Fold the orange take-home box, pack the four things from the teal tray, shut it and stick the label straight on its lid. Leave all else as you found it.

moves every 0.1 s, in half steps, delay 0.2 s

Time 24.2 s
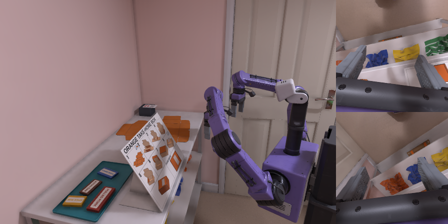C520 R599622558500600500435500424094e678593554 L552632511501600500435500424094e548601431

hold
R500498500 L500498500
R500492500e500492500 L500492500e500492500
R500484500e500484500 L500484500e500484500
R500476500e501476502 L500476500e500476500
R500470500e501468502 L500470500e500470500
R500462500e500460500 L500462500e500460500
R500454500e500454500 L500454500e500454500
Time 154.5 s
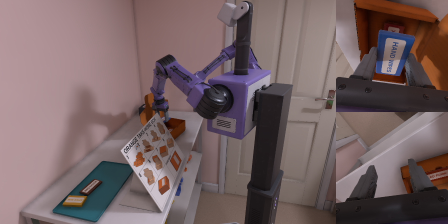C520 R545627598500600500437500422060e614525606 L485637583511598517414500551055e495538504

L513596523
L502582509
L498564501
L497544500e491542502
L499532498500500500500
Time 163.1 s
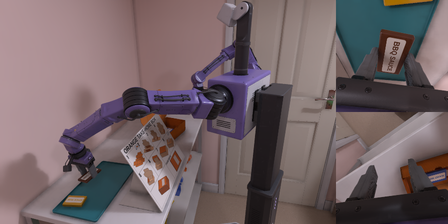C520 R544627598500600500437500422060e614526606 L402649462510597524408500538051e468557429

L546432591500504500500
L551438593
L556448594500504497500
L562458597
L566470599500504500500
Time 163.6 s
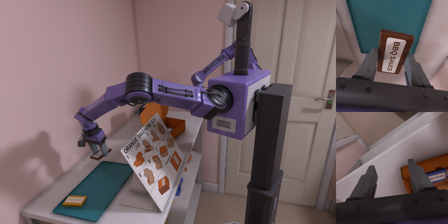C520 R545627598500600500437500422060e614526606 L413634482510597524408499540051e471544430

L570478601500504500500
L573484598500506500500
L573488598
L573490598502504499500
L573490598502504499500
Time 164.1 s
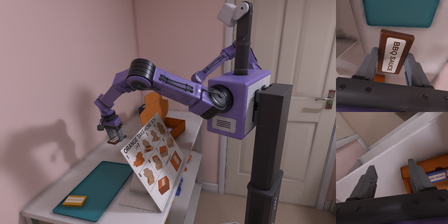C520 R545627598500600500437500422060e614526606 L427628503511597523410500543051e473535439

L574490597502504499500
L574492597500504500500e508484560
L576494596500504500500
L577496597503504500500
L577500594502504499500
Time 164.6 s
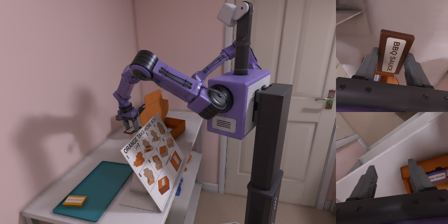C520 R545627598500600500437500422060e614526606 L446626529512597522411500546051e475529453

L577502594502504499500
L577504594500504500500
L576508596501504502500
L574514597
L570520598503502500500
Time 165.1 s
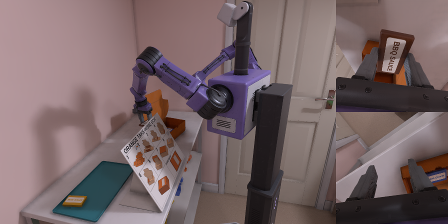C520 R545627598500600500437500422060e614526606 L464626551513597522413500549051e479527471

L566526599
L561532600
L558538600
L556542599
L551556593
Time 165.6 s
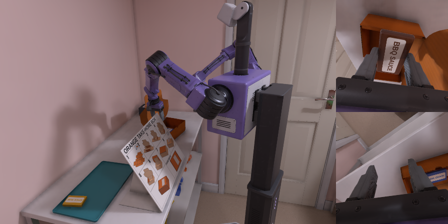C520 R545627598500600500437500422060e614526606 L478631572513597522414500550051e486532491

L546568581
L531584557
L518590534
L504580515
L498562504
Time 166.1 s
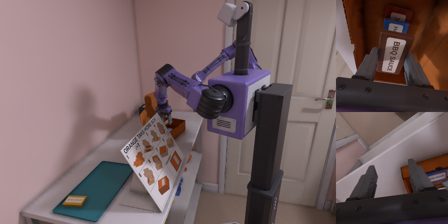C520 R545627598500600500437500422060e614526606 L490648593513597522414501550051e494549509

L496542498
L497530497
L496516498
L497506500500500500515
hold
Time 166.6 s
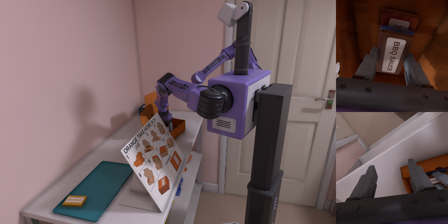C520 R545627598500600500437500422060e614526606 L491660594513597523413500550051e496560512

hold
hold
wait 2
L500468500
L500432497
L494400489
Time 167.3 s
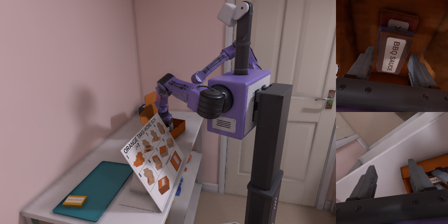C520 R545627598500600500437500422060e614526606 L491661594513597523413500550066e496561512

L488390479
L473398455
L459416431
L449438410
L443454399
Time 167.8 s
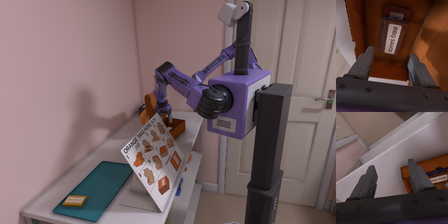C520 R545627598500600500437500422060e614526606 L488640590512597523413499550066e493544506

L441466393e456454409
L438470393497498500500
L435476398497490500500
L433480402497478500500
L428488406499466498500
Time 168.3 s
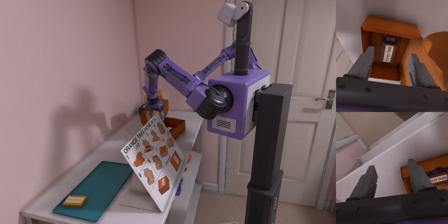C520 R545627598500600500437500422060e614526606 L475629568512596523413499550066e484530486

L427492408497460497500
L425496412497458497500
L425496412497456500500
L426498410497456500500
L428498409497456500500
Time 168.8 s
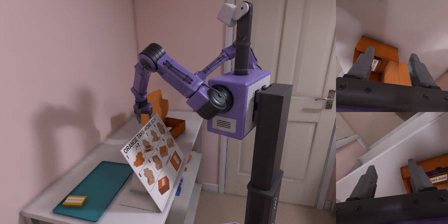C520 R545627598500600500437500422060e614526606 L461626548508596525404501530066e482523469

L429502408497456500500
L431502407497456500500
L433506405497456500500
L435506406497458500500
L436506403498458501500
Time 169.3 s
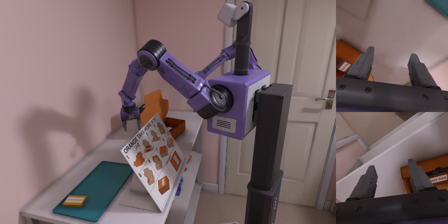C520 R545627598500600500437500422060e614526606 L442626525499597525400501491066e482520458

L438506403498456501500
L437506401498456501500
L438508403499456498500
L436508403499456498500
L438508403497456500500
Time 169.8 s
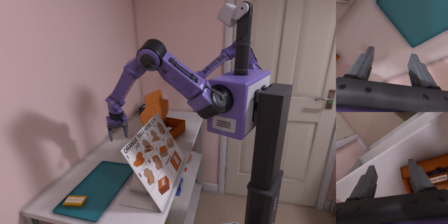C520 R545627598500600500437500422060e614526606 L427627502491597522410501457066e482519450

L437508401497458500500
L438508403497458500500
L441514403497458500500
L444522406498456501503
L448532408498456501500
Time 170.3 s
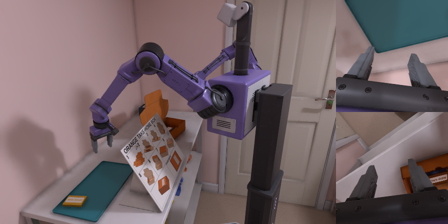C520 R545627598500600500437500422060e614526606 L414629481486597517428502431066e480522444

L450542411498456501500
L454552416498456501500
L457560416498456501500
L461566418499458498500
L464570421499458498500
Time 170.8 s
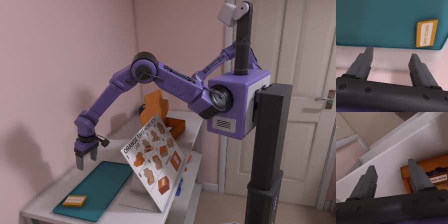C520 R545627598500600500437500422060e614526606 L400637457481598509460501408069e475530442

L469564430498462501500
L474554443498468501500
L485532466498482501500
hold
hold
